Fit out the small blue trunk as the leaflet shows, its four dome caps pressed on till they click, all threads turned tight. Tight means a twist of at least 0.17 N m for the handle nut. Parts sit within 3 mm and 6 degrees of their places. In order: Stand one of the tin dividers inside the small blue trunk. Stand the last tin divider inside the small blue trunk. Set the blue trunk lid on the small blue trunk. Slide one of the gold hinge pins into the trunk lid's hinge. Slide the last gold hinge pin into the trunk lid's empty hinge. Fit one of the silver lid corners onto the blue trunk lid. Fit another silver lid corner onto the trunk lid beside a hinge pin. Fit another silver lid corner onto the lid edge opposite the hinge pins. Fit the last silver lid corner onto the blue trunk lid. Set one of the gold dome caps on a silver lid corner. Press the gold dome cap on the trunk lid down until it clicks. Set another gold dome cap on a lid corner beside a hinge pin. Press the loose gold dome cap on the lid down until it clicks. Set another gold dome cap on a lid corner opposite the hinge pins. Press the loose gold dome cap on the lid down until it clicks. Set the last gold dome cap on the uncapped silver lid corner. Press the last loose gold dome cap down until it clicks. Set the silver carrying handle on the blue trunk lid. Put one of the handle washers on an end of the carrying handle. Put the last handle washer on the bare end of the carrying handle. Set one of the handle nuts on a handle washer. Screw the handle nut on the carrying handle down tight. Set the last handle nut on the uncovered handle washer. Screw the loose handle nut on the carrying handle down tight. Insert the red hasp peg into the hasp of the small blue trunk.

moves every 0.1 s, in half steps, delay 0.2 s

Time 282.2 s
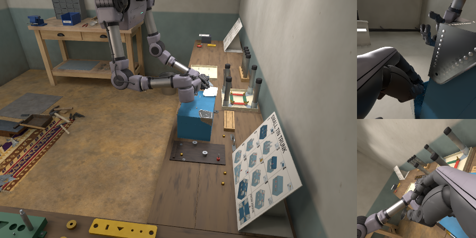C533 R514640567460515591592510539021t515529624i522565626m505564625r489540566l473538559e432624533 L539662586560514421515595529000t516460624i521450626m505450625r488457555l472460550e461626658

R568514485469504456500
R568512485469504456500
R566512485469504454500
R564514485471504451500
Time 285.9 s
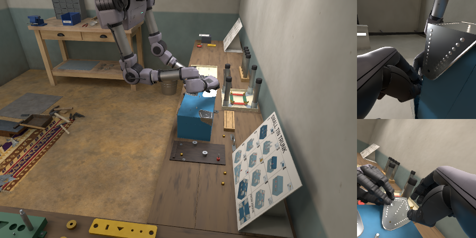C533 R542658572528580553566444550021t515529624i522565626m505564625r489540566l473538559e437626554 L538664586560512421519594529000t515460624i521450626m505450625r488457555l472460550e465626657

R500524500
R500514498
R500512500
R502512500
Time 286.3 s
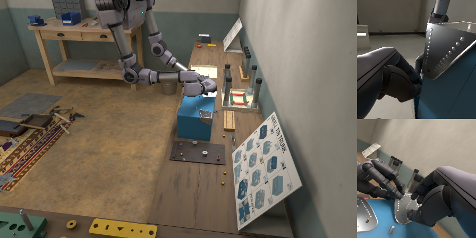C533 R541662573527580554566444550021t515529624i522565626m505564625r489540566l473538559e437626554 L538664586560512421519594529000t515460624i521450626m505450625r488457555l472460550e464626657

hold
R500506502
Rt499497501
Rt499496501
Lt503476489i499515493m500509495
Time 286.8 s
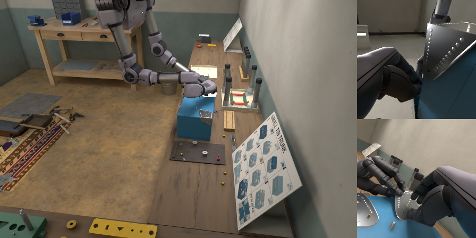C533 R541664573527580553566444550018t516532624i522565626m505564625r489540566l473538559e437626554 L538664586560512421519594529000t515460624i521450626m505450625r488457555l472460550e464626658

Rt499495501 Lt501491497i500505498m500503498
Lt500501500i500499500m500499500
Rt499494501
Lm500499500
Rt498493501 Lt500500499i500499500m500499500
Lt500502500i500497500m500497500
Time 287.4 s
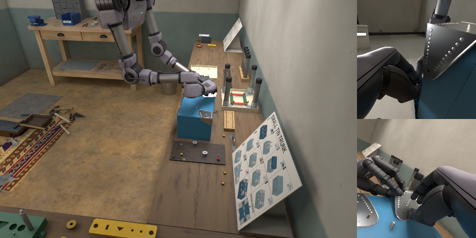C533 R541664573527580553566444550019t516531624i522565626m505564625r489540566l473538559e437626554 L538664586560512421519594529000t515463625i521448626m505449625r488457555l472460550e464626658

Rt498493501 Lt500504500i500496500m500496500
Rt498493501 Lm500497500
Rt498492501 Lt500504500
Lt500504500
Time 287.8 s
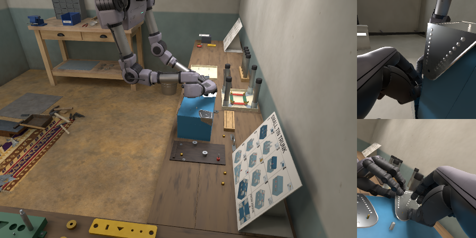C533 R541663573527580554566444550019t516530624i522565626m505564625r489540566l473538559e437626554 L538664586560512421519594529003t515463624i521445626m505446625r488457555l472460550e464626658

L498502502t500505501
L495502505
Rt497492502 L494504508t501506501
R496508501 L492506510
L492506510
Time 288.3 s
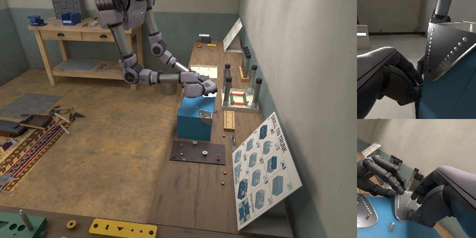C533 R541663573527580554566444550020t516530624i522565626m505564625r489540566l473538559e437626554 L538663586560512421519594529006t515465624i521444626m505445625r488457555l472460550e463626658

R496510501 L490504509
R498510502t497491501 L490502509
R498510502 L490502510
Rt497490501 L489500513t502501501
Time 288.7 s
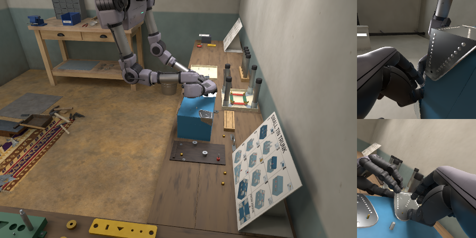C533 R541664573527580554566444550019t515530624i522565626m505564625r489540566l473538559e437626554 L537664588560512421519594529008t515468624i521444626m505445625r488457555l472460550e462626659

R498506500 L489498515
R498486500 L486500518t501499500
R503466493t498491502 L486500518t499497500m500499500r500501502l500501501
R522462472t500499501 L490500510t499496499i500498499m500498500r500501505l500501504
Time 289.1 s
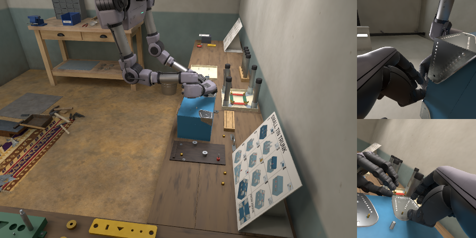C533 R541664573527580554566444550022t514528624i522565626m505564625r489540566l473538559e437626554 L535664591560512421519594529009t517469625i521444626m505445625r488457555l472460550e458627662

R542470449t502506499 Lt499496500r500502507l500501504
R551474435t502507499 L503498497500500500500r500502507l500501505
R547476438t502505499 Lr500501505l500501504
R538482450 Ll500501504
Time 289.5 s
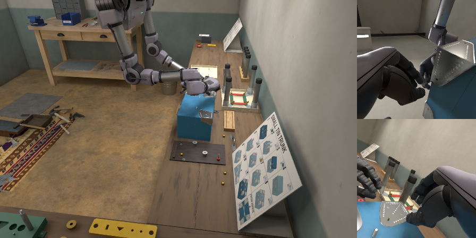C533 R547657566527580554566444550025t514525625i522565626m505564625r489540566l473538559e444624546 L533664593560512421519594529007t516465624i521443625m505443625r489459561l473461554e457627663

R528488463 Lr500500502l500501503
R514494480
Rt500501500
L498500502
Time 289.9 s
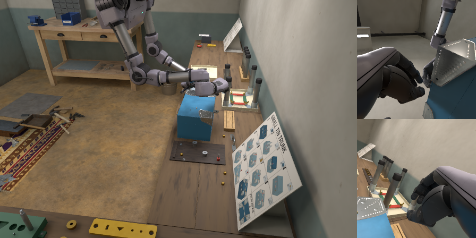C533 R555653556527580554566444550022t515528625i522565626m505564625r489540566l473538559e451621539 L533664592560512421519594529006t516464625i521442625m505443625r489460566l473462559e457627663

hold
Rt500502500i500498500m500498500 L498498502
R491492496497504503500t500505499i500497499m500498499r500500499 L491482512
R477488489495508503500t500502500i500498500m500499500r500499500 L484464528501498504500
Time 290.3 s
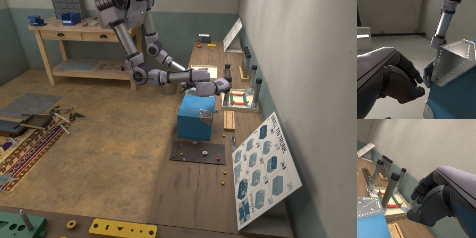C533 R555653556527580554566444550021t515529625i522565626m505564625r489540566l473538559e451621539 L533664593560512421519594529006t516464625i521442625m505443625r489460566l473462559e456627663

R452500478489516507500r500499500 L487456550505492515500
R431512466486524509500r500500501 L501452567510484524500
R422516462484530510500r500501500 L513454577514476534500
R427516465482528510500 L520460578515472540500
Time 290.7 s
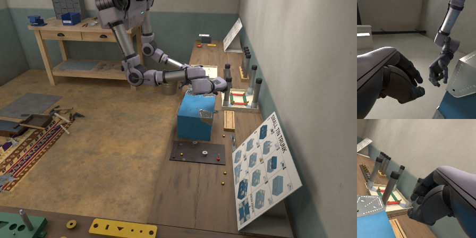C533 R547652551529584546572450547017t515531625i522563626m505563625r489539566l473538559e438625540 L531656601562519424510594532006t516464625i521442625m505443625r489460566l473462559e440628673

R445512474486522509500 L523464573513472538500
R463510480491516506500 L523468565512474536500
R476506485495510503500 L523472558511476532500
L520474553510476526500
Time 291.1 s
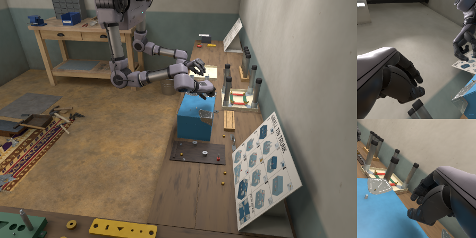C533 R534655544530590531583460538017t515531625i522562626m505563625r489540566l473538559e422627542 L535649617565545439478588541006t516464625i521442625m505443625r489460566l473462559e428624686

L520474551510478524500
L521476549510480524500
L522476552511478528500
L523474558513476532500
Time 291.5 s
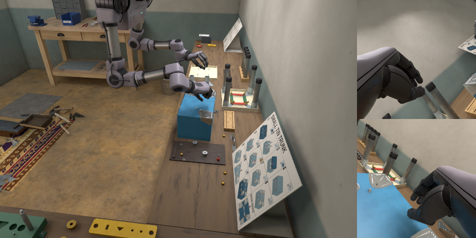C533 R531656543530591529585461536017t515531625i522562626m505563625r489540566l473538559e421627542 L539644629562562452454578543006t516464625i521442625m505443625r489460566l473462559e421623683

L525472564514474536500
L531470573517472539500
L535466580518470543500
L535466582518468543500
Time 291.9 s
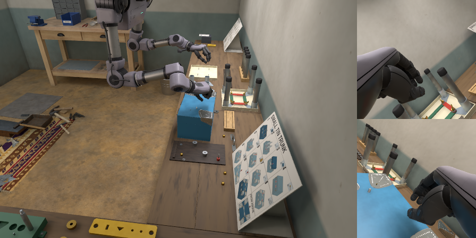C533 R531656543530591529585461536017t515531625i522562626m505563625r489540566l473538559e421627542 L544638643550580468430560539006t516464625i521442625m505443625r489460566l473462559e426624683

L536466586520466545500
L537466584520468545500
L534468578518470543500
R500500500 L527476566514476536500
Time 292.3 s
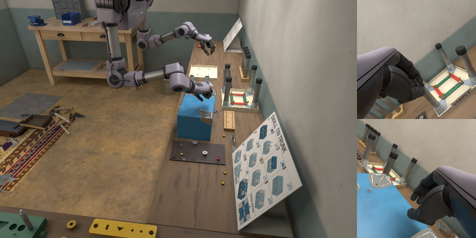C533 R531656543530591529585461536017t515531625i522562626m505563625r489540566l473538559e421627542 L550631661527596488408529527006t516464625i521442625m505443625r489460566l473462559e446622695

L518484545510484524500
L509492523507492513500
hold
hold
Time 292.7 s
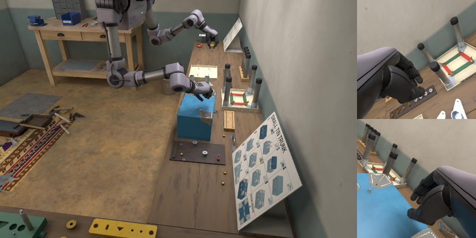C533 R531656543530591529585461536017t515531625i522562626m505563625r489540566l473538559e421627542 L554626674506600498401506514006t516464625i521442625m505443625r489460566l473462559e460619700

hold
B502500501
B510499503
B523498506
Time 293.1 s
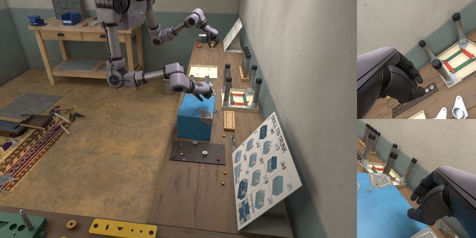C533 R531656543530591529585461536017t515531625i522562626m505563625r489540566l473538559e421627542 L554626674505600499401505513006t516464625i521442625m505443625r489460566l473462559e460619699

B537497509
B549496512
B556495514
B560494515
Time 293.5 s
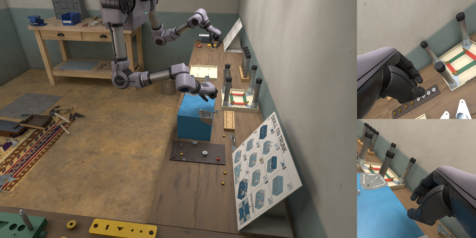C533 R544656542529591529584461538017t515531625i522562626m505563625r489540566l473538559e436627538 L564626673505600500401505511006t516464625i521442625m505443625r489460566l473462559e472619696

B559494514
B553495513
B546496512
B534497509
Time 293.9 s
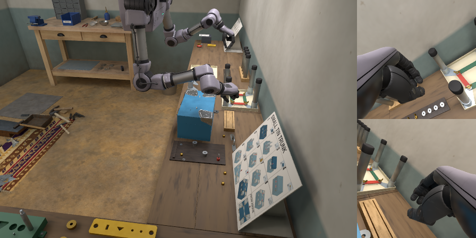C533 R571656539528591530582461541017t515531625i522562626m505563625r489540566l473538559e464627531 L586626672505600500400505507006t516464625i521442625m505443625r489460566l473462559e493619690

B521498505
hold
hold
R498516486494508503500 B500500500
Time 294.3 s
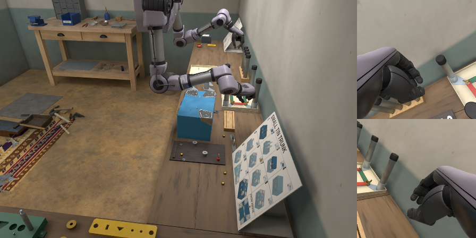C533 R586656538527591531581461543017t515531625i522562626m505563625r489540566l473538559e475627529 L598626671505600500400505505006t516464625i521442625m505443625r489460566l473462559e501619689

R508530469491516505500
R514544454485524508500
R510556442479530509500
R510560438477532509500
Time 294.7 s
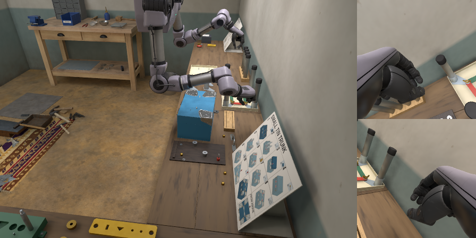C533 R587660534527593525586465538017t515531625i522562626m505563625r489540566l473538559e476627530 L597626671505600500400505505006t516464625i521442625m505443625r489460566l473462559e501619689

R514560438477534511500
R514562438477534511500
R514564438477534509500
R514562438477534509500
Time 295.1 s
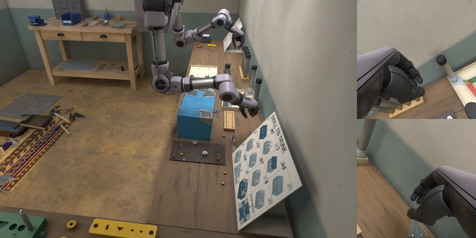C533 R589674519522597504595478521017t515531625i522562626m505563625r489540566l473538559e479628534 L597626671505600500400505505006t516464625i521442625m505443625r489460566l473462559e501619688

R514560438477534509500
R513550450481528509500
R510534466485518506500
R504518481490510503500
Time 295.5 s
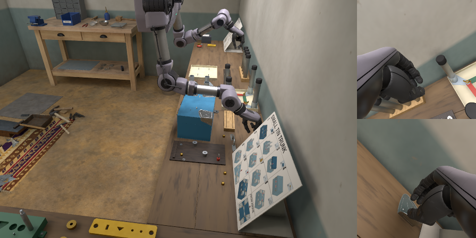C533 R591687505513598485599486500017t515531625i522562626m505563625r489540566l473538559e487627535 L597626671505600500400505505006t516464625i521442625m505443625r489460566l473462559e501619688

hold
hold
hold
R506510497500502500500
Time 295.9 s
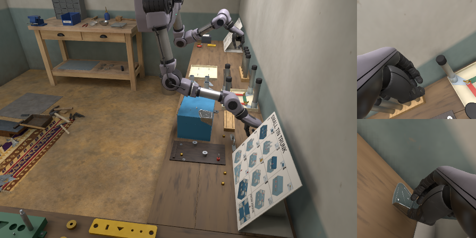C533 R592690501510597479599488494017t515531625i522562626m505563625r489540566l473538559e489627536 L597626671505600500400505505006t516464625i521442625m505443625r489460566l473462559e501619688

R509522495
R509524493500502500500
R507522493
R503524494
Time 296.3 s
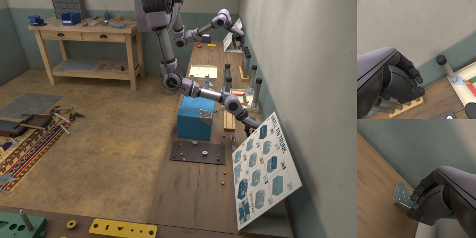C533 R593693501510597479599489493017t515531625i522562626m505563625r489540566l473538559e492626535 L597626671505600500400505505006t516464625i521442625m505443625r489460566l473462559e501619689

R503524494
R503524494
R501522496
R502514498
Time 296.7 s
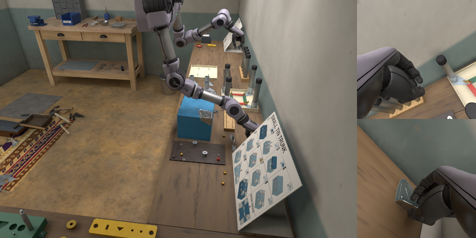C533 R594699499510597479599489493017t515531625i522562626m505563625r489540566l473538559e495625534 L597626671505600500400505505006t516464625i521442625m505443625r489460566l473462559e501619688

R500504498
hold
hold
Rt500503500i500497500m500498500
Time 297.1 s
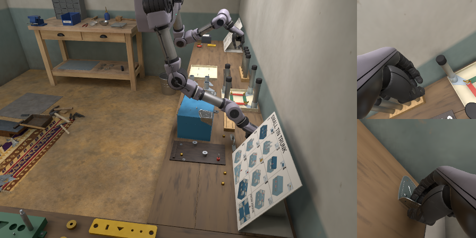C533 R595701499510597479599488493017t515531625i522562626m505563625r489540566l473538559e496625534 L597626671505600500400505505006t516464625i521442625m505443625r489460566l473462559e501619688

Rt500506500i499494500m500495500
Rm500495500
Rt500506500i499494500m500495500
Rt500505500i499494500m500495500
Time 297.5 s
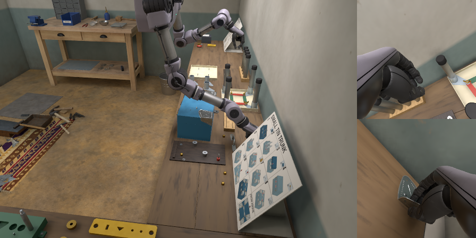C533 R594701499510597479599489493008t515536625i521558626m505559625r489540566l473538559e496625534 L597626671505600500400505505006t516464625i521442625m505443625r489460566l473462559e501619689

Rt500505500i499494500m500495500
Rt500505500m500495500
Rt500508498i500495498m500498499
Rt502520491i499489495m500493495r500500497l500500498
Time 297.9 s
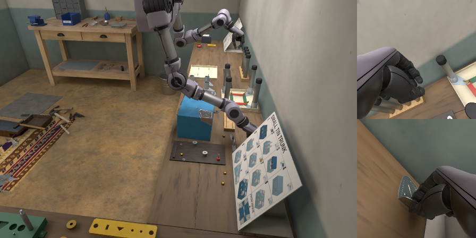C533 R594701499510597479599488493000t515540625i521553626m505554626r489540566l473538559e496625534 L597626671505600500400505505006t516464625i521442625m505443625r489460566l473462559e501619689

Rt504531484i499484492m500488492
Rt505531483i499482491m500486492r500500497l500500497
R502496500t505531484i498481491r500500497 L499500496498500498500t499502500i500499501m500498501
R502474500l500500498 L497500480489504493500t499505500i500495501m500494501
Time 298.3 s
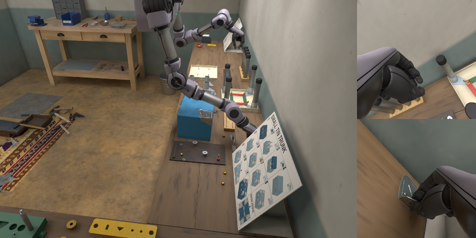C533 R594701499510597479599489493000t515543624i521553626m505553625r489540563l473538557e496625534 L597626671505600500400505505006t516464625i521442625m505443625r489460566l473462559e501619689

R500450500500502498500r500500497l500500498 L497498462478506487500i500496500m500495500
R496432503506504499500r500500497l500500498 L494498442467510480500t500503500
R493424509514506498500 L492500424460512473500
R486434518526512496500r500501497l500501498 L491500418456512472500
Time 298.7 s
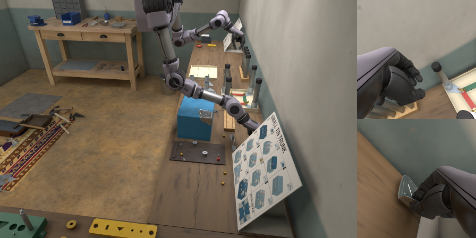C533 R594692499510597480599488491000t514543624i521553626m505553625r489540559l473538555e492626534 L597626663514598485401515508015t515468625i522438625m505438625r489460566l473462559e495619690

R477452527540520495500 L490500415452512472500
R478466531548524496500 L493502418452512472500
R480466531550524497500r500501499l500501498 L493504416452514470500
R482466531552522497500 L494504414452514470500
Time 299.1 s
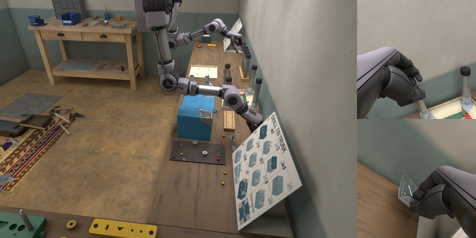C533 R590680505512599504596489475000t514543624i521553626m505553625r488541557l473539553e484627533 L596625644530583452408537508016t515469625i522438625m505438625r489460566l473462559e483622684

R482468533550522497500 L495504418456512472500
R484468532550522499500 L495502434463510477500
R484468532550522499500 L497502452472508484500
R486468532553522501500 L499500476485504490500
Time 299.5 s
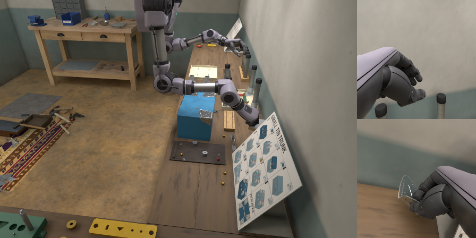C533 R587673513518591538590500457000t514543624i521553626m505553625r488542556l472540551e478627529 L595625626538557427418557501016t515469625i522438625m505438625r489460566l473462559e477625672

R486470532553520503500 L501500492
R488470532551518503500
R488472534551518503500
R490470534551518505500
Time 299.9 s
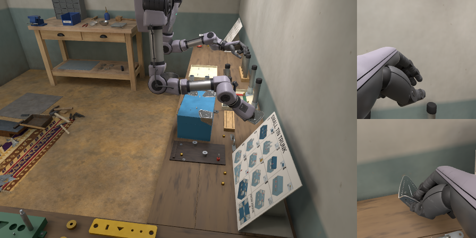C533 R584665522524571566582520447000t514543624i521553626m505553625r488542556l472540551e472627525 L595625623539550423420560498016t515469625i522438625m505438625r489460566l473462559e477625671

R490470534551516505500
R494470533551514505500
R495472535551514507500
R495472537552512509500
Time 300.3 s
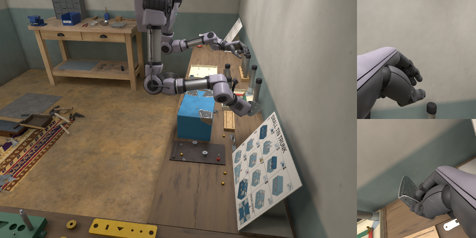C533 R582658530532543584574544450000t514543624i521553626m505553625r488542556l472540551e468626522 L595625623539550423420560498016t515469625i522438625m505438625r489460566l473462559e477625671

R497470537552512511500
R499470536554510511500t506530485i498480491r500501500
R499472536552508511500
R501472536550506511500
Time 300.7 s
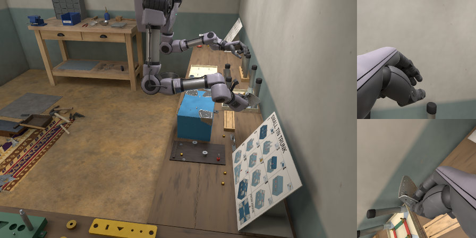C533 R582650539538510592566567465000t515543624i521553626m505553624r488542556l472540551e465625521 L595625623539550423420560498016t515469625i522438625m505438625r489460566l473462559e477625671

R503470538552506513500
R505470540552504513500
R507470539550502513500
R509470539550500513500
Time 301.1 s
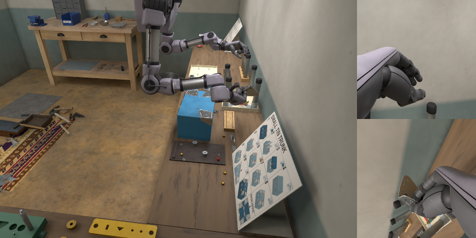C533 R583642547543478588558581492000t515542624i521553626m505553624r488543556l472540551e465626523 L595625623539550423420560498016t515469625i522438625m505438625r489460566l473462559e477625671

R509468539553498515500
R512468541553496515500
R512468541551496515500
R514468541551494515500
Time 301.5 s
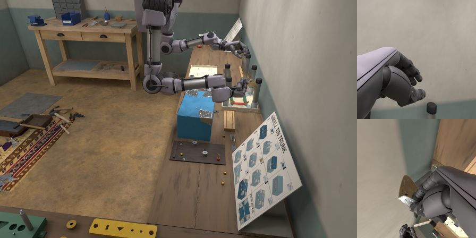C533 R585634555547451574548584525000t515542624i521553626m505553624r488543556l472540551e468627527 L595625623539550423420560498016t515469625i522438625m505438625r489460566l473462559e477625671

R516466542551492515500
R518466542551488515500
R518466542548486514500
R520466540548486514500
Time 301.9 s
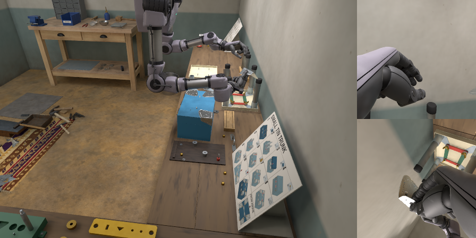C533 R588626564550432553536573559000t515542624i521552626m505553624r488543556l472540551e472628534 L595625623539550423420560498016t515469625i522438625m505438625r489460566l473462559e477625671

R522466539548484514500
R519472534538486511500t506531484m500488493
R515478524527490506500
R508490511515494504500
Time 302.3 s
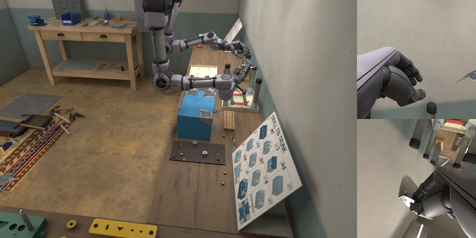C533 R593619571553422534522551583000t515542624i521552626m505553624r488543556l472540551e479628541 L595625623539550423420560498016t515469625i522438625m505438625r489460566l473462559e477625671

R503496504
hold
hold
hold
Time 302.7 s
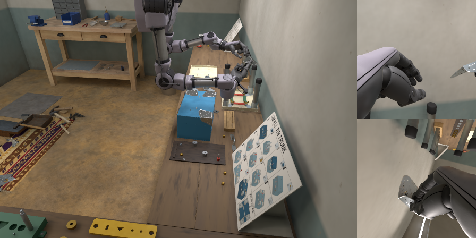C533 R594617573554421530519546587000t515542624i521553626m505553624r488543556l472540551e481628542 L595625623539550423420560498016t515469625i522438625m505438625r489460566l473462559e477625671

B496497500
B489490500
B481483500
L495502497 B473477500
B466471500
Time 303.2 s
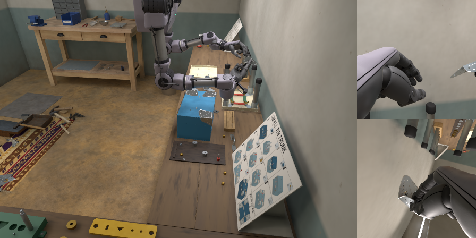C533 R591617571553421530519546587000t515542624i521553626m505553624r488543556l472540551e476628539 L592625621539550423420560498016t515469625i522438625m505438625r489460566l473462559e472625668

B460466500
B455462500
B452459500
B451458500
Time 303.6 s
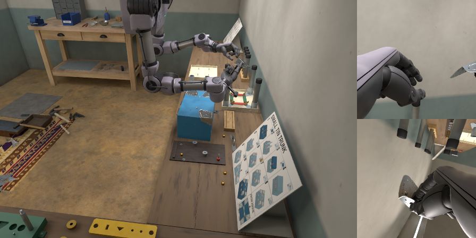C533 R574617560553421530519546587000t515542624i521553626m505553624r488543556l472540551e457628527 L575625610539550423420560498016t515469625i522438625m505438625r489460566l473462559e453625656

B450457500
B449456500
B450457500
B454461500
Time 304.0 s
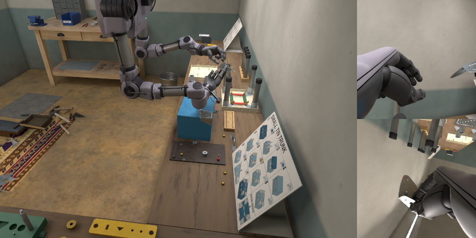C533 R550617544553421530519546587000t515542624i521553626m505553624r488543556l472540551e433628511 L551625594539550423420560498016t515469625i522438625m505438625r489460566l473462559e429625640

Rt507531484i498479490m500488494 B458464500
B462468500
B468473500
B476479500
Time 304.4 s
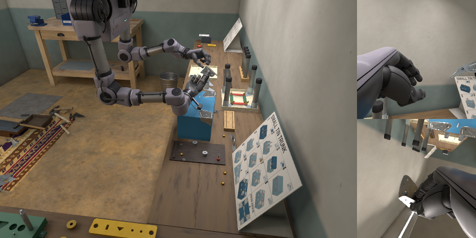C533 R528617530553421530519546587000t515542624i521552626m505553625r488543556l472540551e412628498 L528625580539550423420560498016t515469625i522438625m505438625r489460566l473462559e408625626

B484486500
B491493500
hold
hold
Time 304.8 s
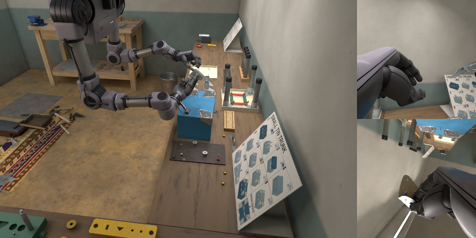C533 R517617523554421530519546587000t515542624i521552626m505553625r488543556l472540551e403628492 L518625573539550423420560498016t515469625i522438625m505438625r489460566l473462559e400625621

hold
hold
hold
hold
